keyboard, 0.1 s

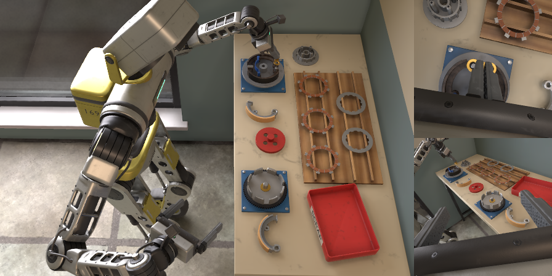R -44 1123 537, 58 28 77, 81 -7 -59, 110. L 227 1318 1274, 50 86 -1, -3 0 -100, 2. Base. Camera 1435, -2 82 57, 100 2 0

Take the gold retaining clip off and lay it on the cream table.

L> a3 r2 w8 q1 x2
